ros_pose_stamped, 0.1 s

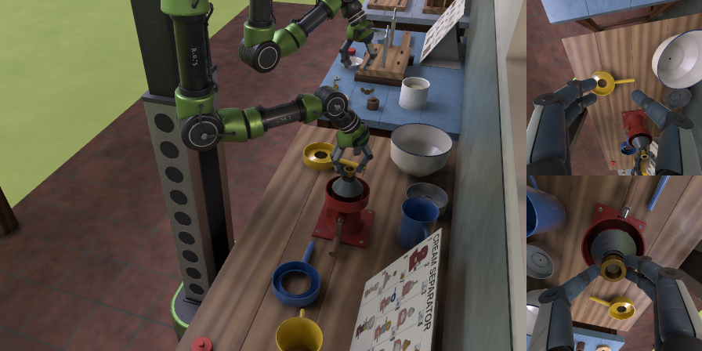R 391 4 225, 0 0 -100, -90 -43 1, 32, tips 0 -29 145, 12 21 147, -12 21 147. L 322 430 351, -1 0 -100, 97 -26 -1, 48, tips 0 33 145, 12 -32 147, -12 -32 147. Base. Camera 540 -1064 1041, -29 73 -62, 94 34 -3
right_pose: {position: {x: 0.3915, y: 0.0044, z: 0.2251}, orientation: {x: 0.844, y: -0.536, z: -0.001, w: 0.003}}
right_gripper: {position: 0.0321}
right_thumb: {thumb_x: 0.0000, thumb_y: -0.0285, thumb_z: 0.1452}
right_index: {index_x: 0.0115, index_y: 0.0206, index_z: 0.1468}
right_middle: {middle_x: -0.0115, middle_y: 0.0208, middle_z: 0.1469}
left_pose: {position: {x: 0.3219, y: 0.4303, z: 0.3507}, orientation: {x: -0.793, y: -0.610, z: 0.001, w: 0.003}}
left_gripper: {position: 0.0477}
left_thumb: {thumb_x: 0.0000, thumb_y: 0.0328, thumb_z: 0.1450}
left_index: {index_x: 0.0115, index_y: -0.0321, index_z: 0.1466}
left_middle: {middle_x: -0.0115, middle_y: -0.0318, middle_z: 0.1466}
base: {forward: 0.0000, left: 0.0000, turn_left: 0.000}

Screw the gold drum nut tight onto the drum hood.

right_pose: {position: {x: 0.3920, y: 0.0050, z: 0.2259}, orientation: {x: 0.850, y: -0.526, z: -0.001, w: -0.003}}
right_gripper: {position: 0.0291}
right_thumb: {thumb_x: 0.0000, thumb_y: -0.0255, thumb_z: 0.1447}
right_index: {index_x: 0.0115, index_y: 0.0195, index_z: 0.1467}
right_middle: {middle_x: -0.0115, middle_y: 0.0189, middle_z: 0.1468}
left_pose: {position: {x: 0.3217, y: 0.4304, z: 0.3507}, orientation: {x: -0.793, y: -0.610, z: 0.001, w: 0.003}}
left_gripper: {position: 0.0480}
left_thumb: {thumb_x: 0.0000, thumb_y: 0.0329, thumb_z: 0.1450}
left_index: {index_x: 0.0115, index_y: -0.0326, index_z: 0.1465}
left_middle: {middle_x: -0.0115, middle_y: -0.0324, middle_z: 0.1465}
base: {forward: 0.0000, left: 0.0001, turn_left: 0.000}
